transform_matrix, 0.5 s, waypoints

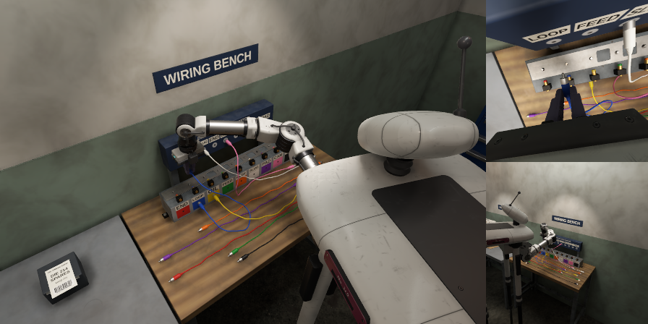R 694 419 1077, 12 4 -99, 37 -93 0, 13. Base. Camera -212 439 1872, 73 -19 -65, -26 -97 -1
matrix: 0.920 0.375 0.116 0.694 0.372 -0.927 0.045 0.419 0.124 0.002 -0.992 1.077; gripper: 0.013
base: 0.000 0.000 0.000

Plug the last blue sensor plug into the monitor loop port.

matrix: 0.921 0.372 0.117 0.727 0.369 -0.928 0.048 0.433 0.126 -0.001 -0.992 1.078; gripper: 0.000
